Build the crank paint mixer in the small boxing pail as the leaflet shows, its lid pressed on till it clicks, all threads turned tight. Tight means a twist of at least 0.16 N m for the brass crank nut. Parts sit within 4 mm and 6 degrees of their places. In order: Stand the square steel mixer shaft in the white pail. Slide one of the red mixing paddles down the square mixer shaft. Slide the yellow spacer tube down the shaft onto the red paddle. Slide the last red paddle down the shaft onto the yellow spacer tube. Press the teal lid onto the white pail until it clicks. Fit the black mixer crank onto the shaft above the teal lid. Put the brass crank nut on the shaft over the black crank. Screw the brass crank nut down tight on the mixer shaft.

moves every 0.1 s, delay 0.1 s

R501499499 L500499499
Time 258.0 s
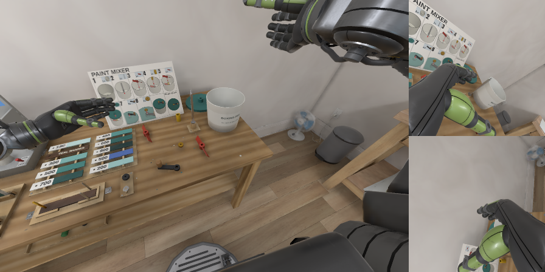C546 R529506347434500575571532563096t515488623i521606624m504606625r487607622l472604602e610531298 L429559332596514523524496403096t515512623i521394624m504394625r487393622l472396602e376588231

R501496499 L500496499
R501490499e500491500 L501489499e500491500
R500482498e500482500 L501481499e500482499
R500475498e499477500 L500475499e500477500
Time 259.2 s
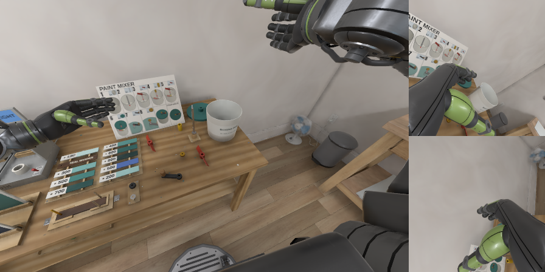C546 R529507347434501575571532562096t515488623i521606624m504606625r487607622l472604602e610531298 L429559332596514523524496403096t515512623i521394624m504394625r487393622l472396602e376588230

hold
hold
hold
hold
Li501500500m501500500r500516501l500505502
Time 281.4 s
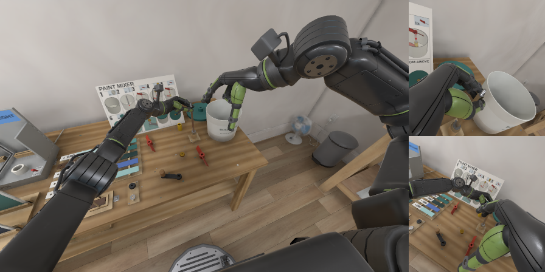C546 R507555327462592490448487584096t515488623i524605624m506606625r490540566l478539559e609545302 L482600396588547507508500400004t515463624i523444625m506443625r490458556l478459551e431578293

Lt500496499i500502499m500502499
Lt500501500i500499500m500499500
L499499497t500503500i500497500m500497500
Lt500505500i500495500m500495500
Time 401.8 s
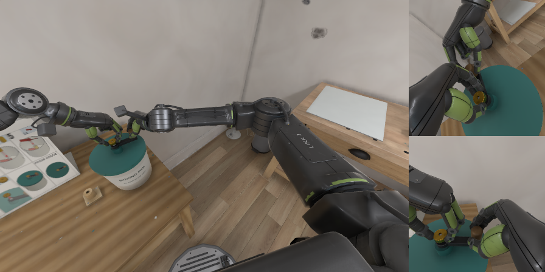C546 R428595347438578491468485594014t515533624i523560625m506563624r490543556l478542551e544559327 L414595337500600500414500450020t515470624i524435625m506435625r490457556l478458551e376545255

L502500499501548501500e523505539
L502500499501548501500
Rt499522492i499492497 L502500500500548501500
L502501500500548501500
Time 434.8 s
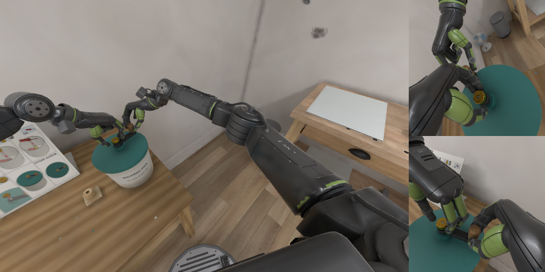C546 R425596355463584459413485547015t515532624i522563625m506561625r490543556l478541551e527563322 L415596339500600500456500410035t514478624i524428625m506428625r490460564l478461559e373546249

Rt501529488i499484494 L503499499500461500500r500500502
L503499499500460500500e503508509
L503499500500456500500e507522519
L502500501500453500500
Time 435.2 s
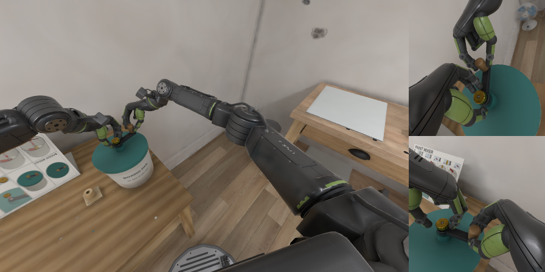C546 R425596355463584459413485547015t514532624i524563625m506562625r490543556l478541551e527563322 L416596339500600500517500401035t514478624i524428625m506428625r490460566l479461560e374549253

L502499500500467500500
Rt503527488 L502497500e505504510
hold
hold
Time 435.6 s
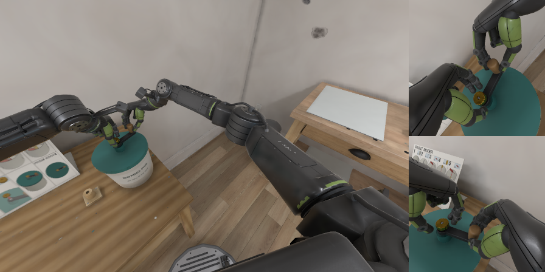C546 R425596355463584459413485547015t514532624i524563625m506561625r490543556l478541551e527563322 L416596339500600500544500410035t514478624i524428625m506428625r490460566l479461560e377551258

hold
hold
hold
Rt503528488m499488495 L502499500
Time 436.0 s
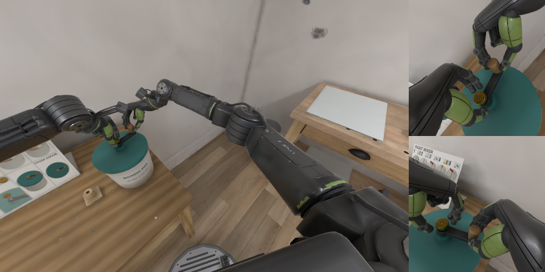C546 R425596355463584459413485547015t514532624i524563625m506561625r490543556l478541551e527563322 L416596339500600500544500410035t514478624i524428625m506428625r490460566l479461560e377551258

hold
hold
L502499498500502500500t501496500i500505500m500504500
L503499498500503500500
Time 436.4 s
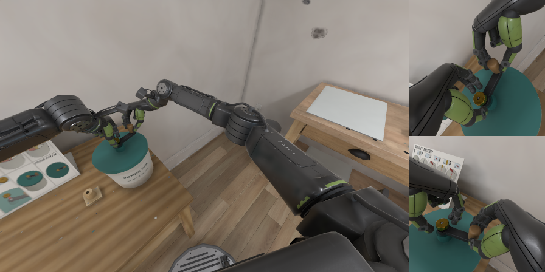C546 R425596355463584459413485547015t514533624i524563625m506561625r490543556l478541551e527563322 L416596339500600500544500410034t514478624i524428625m506428625r490460566l479461560e377551258

L503499498500504500500t500496500i500505500m500504500
L502499499500505500500t500496500i500504500m500505500
L501499499500505500500m501500500
L501499499500507500500t500499500i499501500m500501500
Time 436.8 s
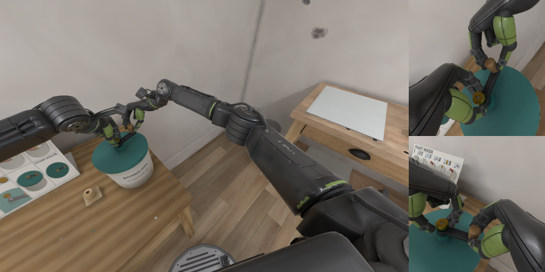C546 R425596355464584459413485547015t514532624i524563625m505561625r490543556l478541551e527563322 L416596339500600500538500407024t515472624i524434626m506433625r490460566l479461560e377551257

L502499498500522500500t501494499i499503499m500503499r500499499l500500498
Re497500499 L501499498500538500500t501491497i499505498m500505498r500500497l501500497e491498481
L500498498501543500500t501492498
L500497499501542500500t500492497m500505498r500500497l501499497
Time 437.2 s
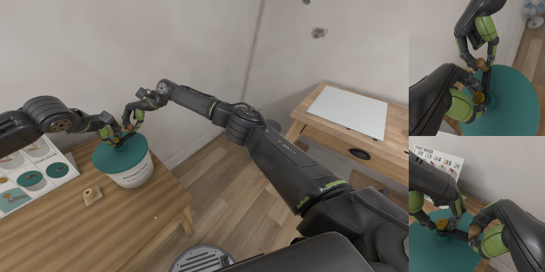C546 R425595355464584459413485547015t514532624i524563625m505561625r490543556l478541551e527563322 L416596339500600499490499401021t516470624i524435625m506433625r490460563l479461557e373551250

L500497499501541500500t500490497i499506498m500506498r500500497
L500498500501541500500t500489497i499507498l500500498
L500498500501541500500t499488497i499508498m500507498r500500497l500500498e506504514
L500498500500544500500t499487496i499509498m500508497l500500498
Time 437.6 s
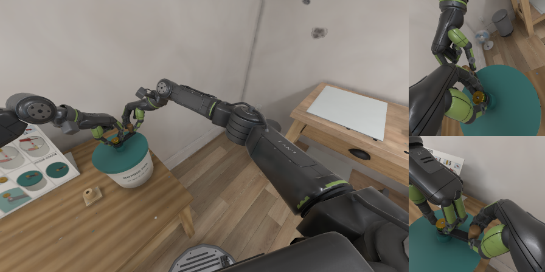C546 R425595355463584459413485547015t514532624i524563625m505561625r490543556l478541551e528563322 L416596339500600500440499420020t516470623i524435625m506433625r490460561l479460555e373553250

L500498500500548500500r500499497l500499498
L501498499501551500500l500499498e523504539
Rt504528488i497484494 L502498499501552500500
L502499500501553500500r499499499l500499498
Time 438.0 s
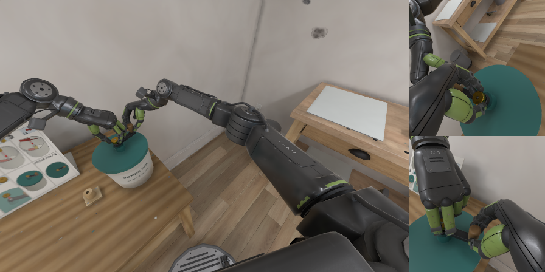C546 R425595355463584459413485547015t514532624i524563625m505561625r490543556l478541551e528563322 L415596339500600500402500481020t515470624i524436625m506434625r490459558l479459552e380555262

L502499500500554501500e546492548
L502498499500545501500
L502498499500525501500t500486496i499507498m500507498r500499499
L501498498500510501500t500492498i499504499m500504499
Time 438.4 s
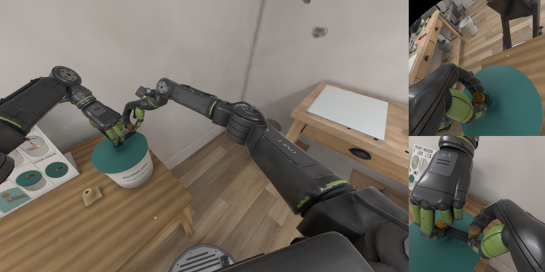C546 R425595355463584459413485547015t514532624i523563625m505561625r490543556l478541551e527563322 L415595339501600500414501551020t515470624i524436625m506434625r490458557l478458551e398552282

L500498498500505501500t500499500i500501500m500501500r500500501
L501499498500493501500t500502500i500498500m500498500r500501501
L502499499501468501500t500504500i500496500m500496500
L501499498500449501500t500504500i500495500m500495500e458507460
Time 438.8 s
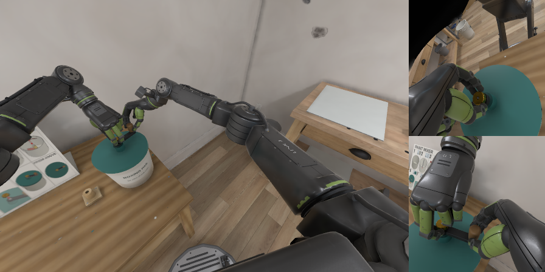C546 R425595355464584459413485547015t514532624i523563625m505561625r490543556l478541551e527563322 L415595339500600500406500535025t516473624i524434625m506432625r490459557l478458551e393553278

L500498497500443500500t500503500m500498500
L501498497500444499500t500502500i500497500m500499500r500500502l500501502e464500453
L502499498500447499500t500502500i500498500r500502503l501502505
L503498499501450500500t500502500m500499500r500501506l500501504e479491464
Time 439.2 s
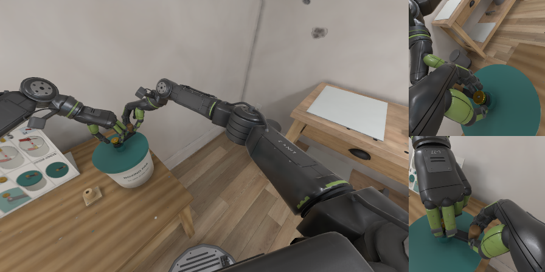C546 R425595355464584459413485547015t514532624i523563625m505561625r490543556l478541551e528563322 L416595339500600499411499454031t516476624i524430625m506429625r490459559l478459553e378553259

L503497499501454500500l500501502
L503499498501459499500t500502500r500501503l501502503
L502500498500461499500i500499500r500500502l501502503
L502498499500461499500r500500502
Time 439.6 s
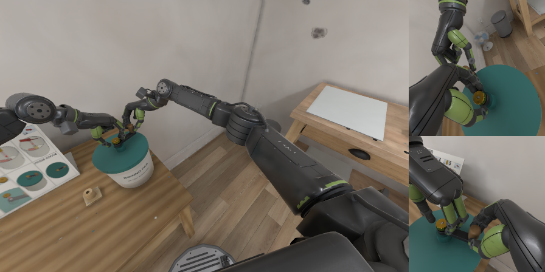C546 R425596355464584459413485547015t514532624i523563625m505561625r490543556l478541551e527563322 L416596339500600500451500413034t515478624i524429625m506428625r490461563l479461556e373550250

L503499499500460500500e502501505
L503499500499458500500r500499502l500500501e505515514
Re496501499 L503499500499452500500e511521524
L502499500500454500500l500499501
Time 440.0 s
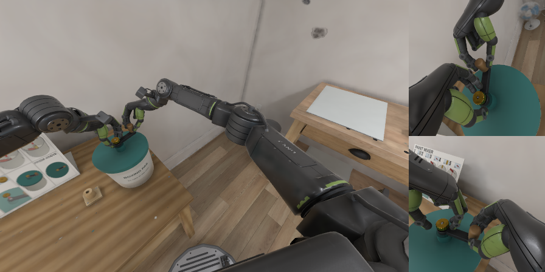C546 R425595355464584459413485547015t514532624i523563625m505561625r490543556l478541551e527563322 L416595339500600499511499401035t515478624i524428625m506428625r490460566l479462558e374551251

L502498501501473500500l500499501
L501500500500491500500
hold
L501499498
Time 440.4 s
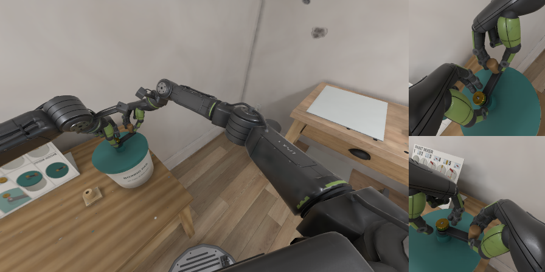C546 R425596355464584459413485547015t514532624i523563625m505561625r490543556l478541551e527563322 L416596339500600501544500410035t515478624i524428625m506428625r490459566l479461559e377554258

hold
hold
L502498499500502501500t500496500i499505500m500505500
L501498499500504501500
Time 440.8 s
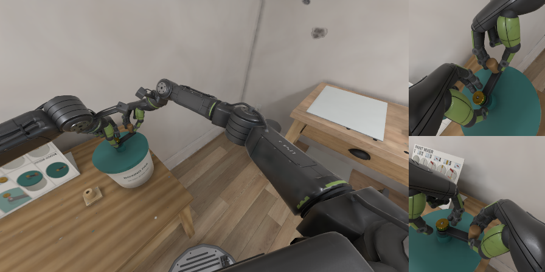C546 R425596355464584459413485547015t514532624i523563625m505561625r490543556l478541551e527563322 L417596339500600500544500410035t515478624i524428625m506428625r490459566l479461559e377554258

L501499498500504500500i500505500m500505500
L501499498500504500500t500497501i500505500m500501500
L501499499500505500500
Rt505529487i498483493m500487494 L502499499500508500500t499497501i499500500
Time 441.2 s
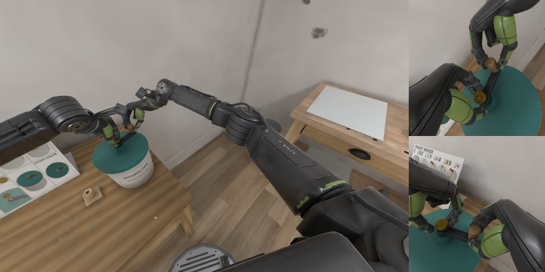C546 R425596355464584459413485547015t514532624i523563625m505561625r490543556l478541551e527563322 L416596339500600500537500407025t516474625i524434626m506432626r490459566l479461559e376555257

L501499498500524500500t500499499i500502499m500502499
L501499498500541500500t500494498i499505499m500505499r500500498l500500499e490497480
L499498498500546500500t501488496i499508498m500507498r500500497l501500497
L499497498501544500500t501485496i499509498m500508498
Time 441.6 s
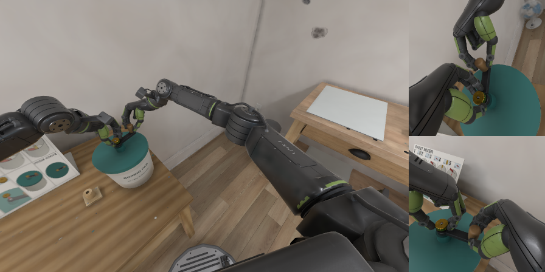C546 R425595355464584459413485547015t514532624i525562625m506561625r490543556l478541551e527563322 L416596339500600499486499401021t516470624i523434626m506434625r490459565l479461558e373554250

L500498499501543500500i499509497m500507497r500500497l501499497
L501498500501543500500i499511497m500508497r500500497l501500498
R502498500500500500500 L501498500500543500500l500500498
R502498499 L500498500500546500500i499510497r500500497l500500498
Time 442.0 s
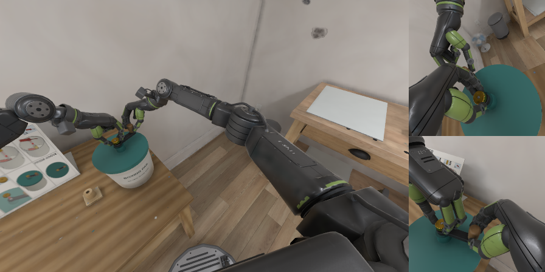C546 R425596355464584459413485547015t515532624i525562625m506561625r490543556l478541551e527563322 L416596339500600500435499424020t516470624i524435625m506434625r490459562l479461555e374556251

L501499499500549500500t500488497i498509498l500500498
L501499499501552500500t500489497i498508498m499506498r500500497l500499498e526500541
L501499499501553500500t500490497r500499497l500499498e532491545
L501499499500554501500t500490497i499507498m500505498
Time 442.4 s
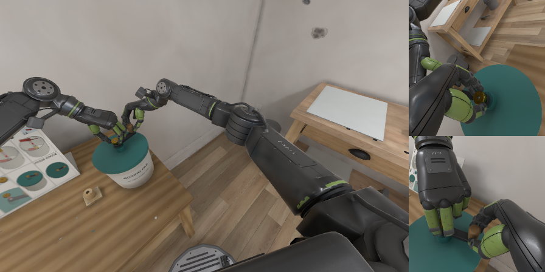C546 R425596355464584459413485547015t515532624i525562625m506561625r490543556l478541551e527563322 L416596339500600500400500499020t515470624i524435626m506435625r490459558l479460552e385557269

L501499499500553501500t500491497l500499499
L502499499500537500500r499499499l500499499
L501499498500517500500t500492498i499505499m500504499
R501498498 L500499498500507501500t500496499i500502499m500502499r500499500
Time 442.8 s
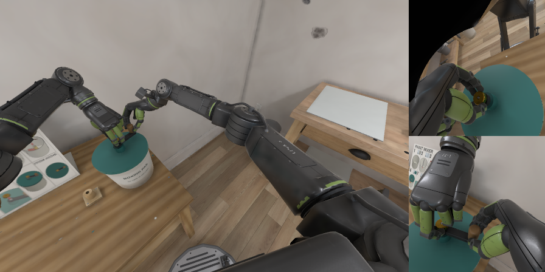C546 R425596355464584459413485547015t515532624i525562625m506561625r490543556l478541551e527563322 L416596339501600500414501551021t515471624i524436625m506435625r490458557l478459551e397555281

Lt500501500i500499500m500499500r501501500l500501501
L501499498500483501500t500503500i500497500m500497500e487500490
L501499498500459501500t500504500i500495500m500495500
L500498497500446500500t500506500i500493500m500494500r500500503l500500502
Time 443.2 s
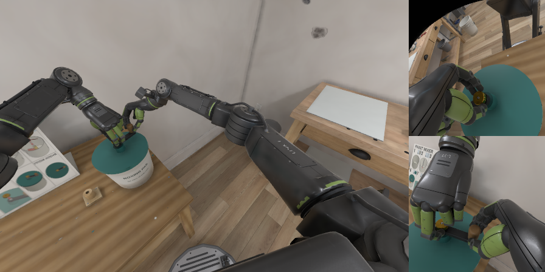C546 R425596355464584459413485547015t515532624i525562625m506561625r490543556l478541551e527563322 L415596339499600500407499537025t515473624i524433626m506433625r491459557l478459552e396554280

L500497497501442499500i500495500r499501504
L502497498501444499500i500498500m500498500l501501505e467502455
L503498498500447499500t500501501r499500505
L504498499500451499500r500500504l500500503
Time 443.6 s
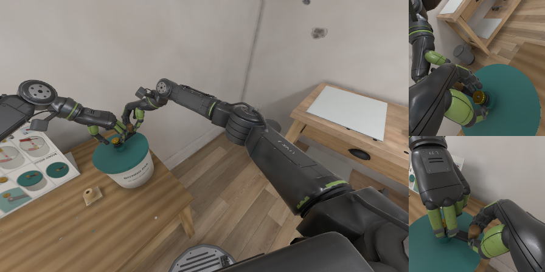C546 R425596355464584459413485547015t515532624i525562625m506561625r490543556l478541551e527563322 L416596339499600499415499447036t515478624i524428626m506428625r490460562l479460556e377556257

L503498499501455500500r500499503l500500502
L503497499501458500500r500500502l500500502e492488484
L503498499500460499500r500500502l501501502
Re496500499 L503499499500460499500e500500500
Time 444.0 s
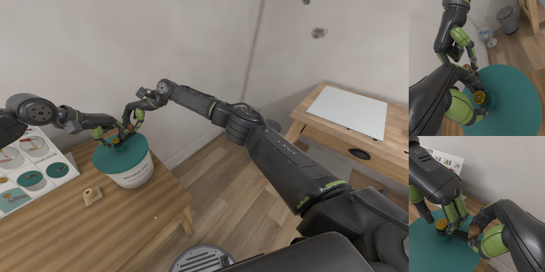C546 R425596355464584459413485547015t515532624i525562625m506561625r490543556l478541551e527563322 L416596339500600500464500407035t515478625i524428626m506428625r490460565l478461559e373552249

Re496500499 L503499499500458500500e504514509
L503499500500453500500e510520520
L502499500500449500500
L502498500500464500500
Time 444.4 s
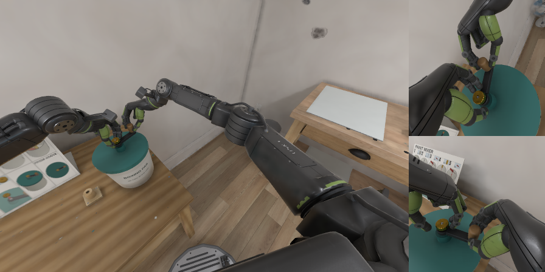C546 R425595355464584459413485547015t515532624i525562625m506561625r490543556l478541551e527563322 L417596339500600500523500403035t515478625i524428626m506428625r490460566l479461560e375556253

hold
hold
hold
hold
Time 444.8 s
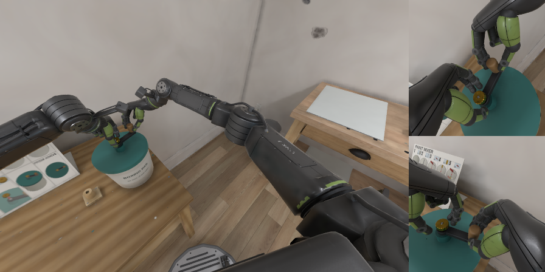C546 R425595355464584459413485547015t515532624i525562625m506561625r490543556l478541551e527563322 L416595339500600500544500410035t515478625i524428626m506428625r490460566l479461560e377557258

hold
Rt505529487i496482493m500488494 L502499500500501500500t500494500i500506500m500505500
L502500500500503500500
L501500500500505500500t500494500i500506500
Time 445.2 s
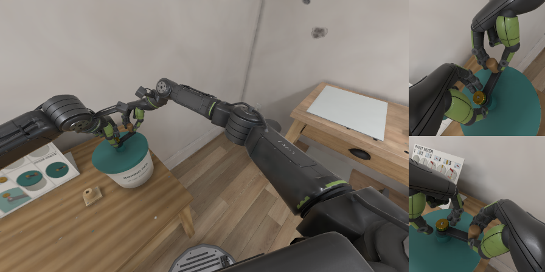C546 R425595355464584459413485547015t515532624i524562625m506561624r490543556l478541551e527563322 L416596339500600500542500409028t515474625i524432626m506431625r490460566l479461560e377557258

L501499499500505500500t500496500i500504500m500505500
Rt506530486 L501499498500504500500t500496499i500502500m500501500
Rt506531486 L501499499500508500500t500491497i499504498m500504498r500500498l500500498
L501499499500524501500t501485495i499507497m500506497r500500497
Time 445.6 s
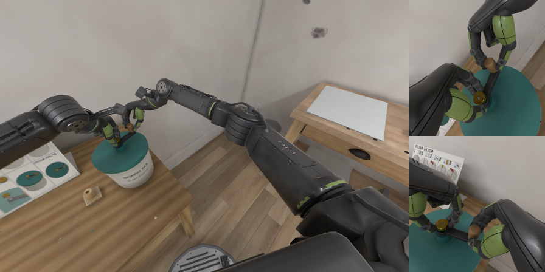C546 R425595355464584459413485547015t515532624i523563625m507561624r490543556l478541551e527563322 L416596339500600500533500406022t516471624i524434626m506433625r490460566l479461559e376558256

Rt505531486 L501498498500541500500t500490497i499505498m500505498l501500497e490498480
L500497498501546500500t500490498i499506499m500506499r500500497
L499497499501544500500t500489497i499507499m500507498r500500497l501499497
L500498500501543500500t500487496i499508498m500508497
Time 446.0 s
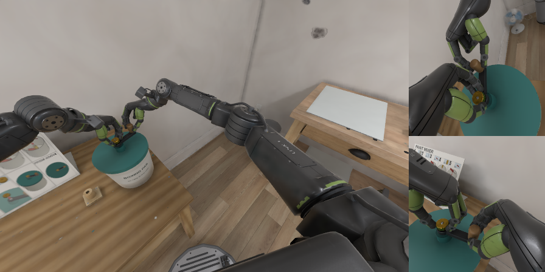C546 R425595355464584459413485547015t515532624i523563625m507561624r490543556l478541551e527563322 L416596339500600499478499402020t516469624i524435625m506433625r490460562l479461556e374557250

L500498500501544500500r500500497l500500498
L500498500500545500500t499488496i499506498l500500498
L500498500500548500500t499489497m500506498r500499497l500500498
L501498500501552500500i499505499l500499498e522501538
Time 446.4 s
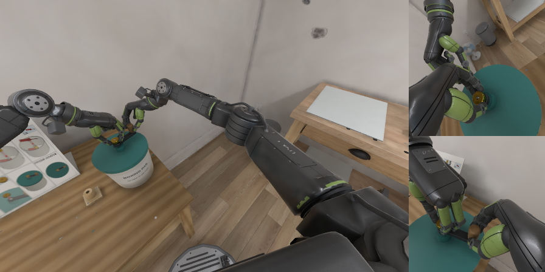C546 R425595355464584459413485547015t516532624i523563625m507561624r490543556l478541551e527563322 L416596339500600499416499445020t516470624i524436625m506434625r490460559l479460553e377560257

L502499500501554500500r500499498
L502499500500554500500r500499498l500499499e536490548
L502499500500554501500
L502499499501550501500t499489497m500505498r499499499l500499499
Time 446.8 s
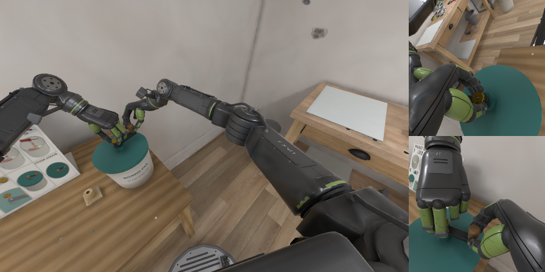C546 R425596355464584459413485547015t516532624i523563625m507561624r490543556l478541551e527563322 L415596340501600500403501523020t516470624i524436625m506434625r490459556l478459552e391558276

L503498499500533501500t498490497r499498499
L502498498500515501500t499493498i499503499m500504499r500499500
L501499498500507501500t500497500i500501500m500501500
L501499498500501501500t500501500i500499500m500499500r501501500l500501501
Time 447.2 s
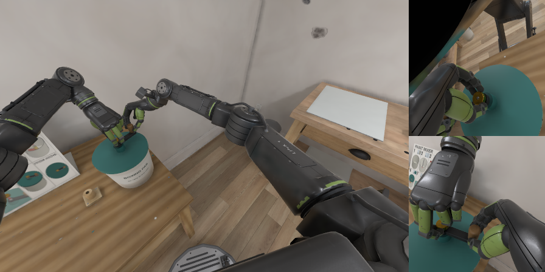C546 R425596355464584459413485547015t515532624i523563625m507561624r490543556l478541551e527563322 L415596339501600500415501552021t516470624i524436625m506434625r490457556l478458551e398556282

L502499498500478502500t500503500i500497500m500497500r500501500e483503488
L502499498500455501500t499505500i500495500m500495500
L500499497500445500500t499506500i500493500m500494500r500501504l501502502e458510458
L500498497500443500500i500495500m500497500l501501505
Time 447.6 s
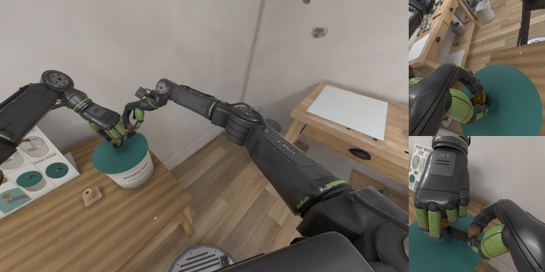C546 R425596355464584459413485547015t515532624i523563625m507561624r490543556l478541551e527563322 L415596339499600500400499502031t516476624i524431625m506429625r490459557l478460552e386558270

L501498497500444500500t499503500r500501507
L503498498500446499500t499501500l500500503e476498462
L503498499501451499500r499500504l500500502
L502498499501455500500l500500502
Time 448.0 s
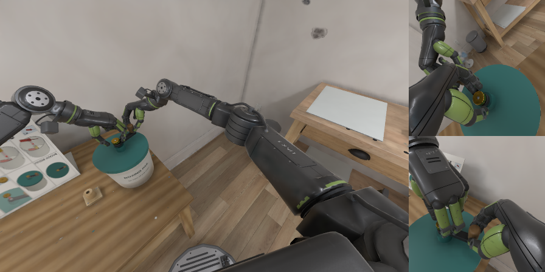C546 R425596355464584459413485547015t515532624i523563625m507561624r490543556l478541551e527563322 L416596339500600500430499429036t515478624i524428625m506428625r490460564l478461557e375558253

L503498499500457500500r500500502
Rt504531487m499488495 L503499499500458500500l500500502
L503499499500458500500e503509505
L503499499500456499500e509522515
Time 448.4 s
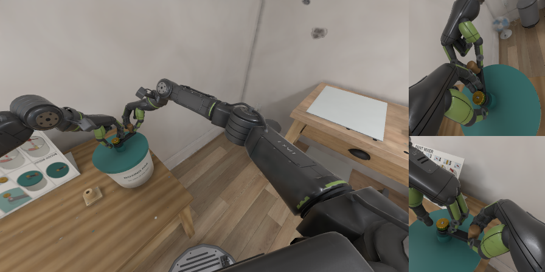C546 R425596355464584459413485547015t515532624i523563625m506561624r490543556l478541551e527563322 L416596339499600500479499402036t515478624i524428625m506428625r490460566l478461559e373556250

L503500500500450499500l501500500
Rt504530487i497482493 L502499500500455500500
L502497500500475501500
hold
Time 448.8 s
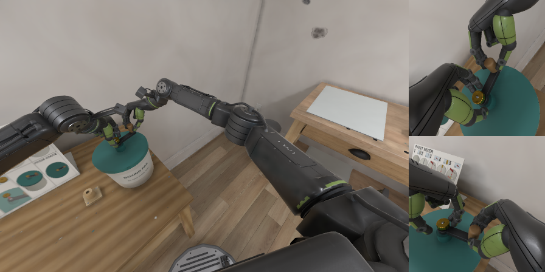C546 R425595355464584459413485547015t515532624i523563625m506561624r490543556l478541551e527563322 L417596339500600501542500409036t515478624i524428625m506428625r490460566l479461559e377561257

hold
hold
hold
L500499500500501500500t500495500i500505500m500504500
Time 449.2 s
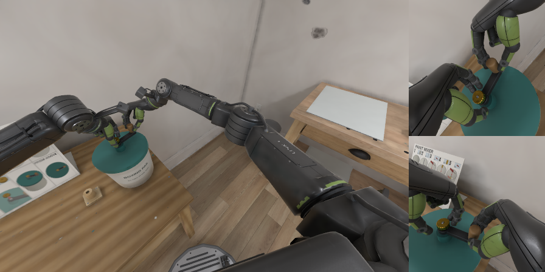C546 R425595355464584459413485547015t515532624i522563625m506561624r490543556l478541551e527563322 L416596339500600500544500410036t515478624i524428625m506428625r490460566l479461559e378561259

L499499501500503500500
L499499501500505500500t500495500i500505500m500504500
L501499500500505500500t500495500i500505500m500504500
L502499499500505500500m500504500
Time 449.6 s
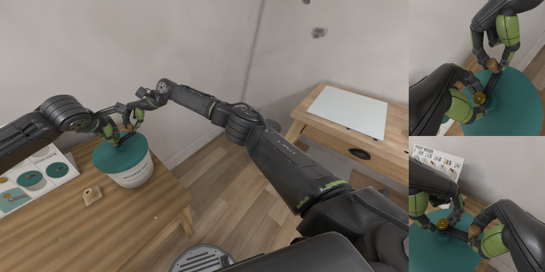C546 R425595355464584459413485547015t515532624i522563625m506561624r490543556l478541551e527563322 L416596340500600500539500408025t515473625i524434625m506433625r490460566l479461559e378561258

L502499499500508500500t500496499m500502500
Rt503529487i499483493 L501499498500524500500t501490497i499504498m500504498r500500498l500500498
L500499498500541500500t501486496i498506498m500505498r500500497
L499498498501546500500t500488497l501500497e492496484
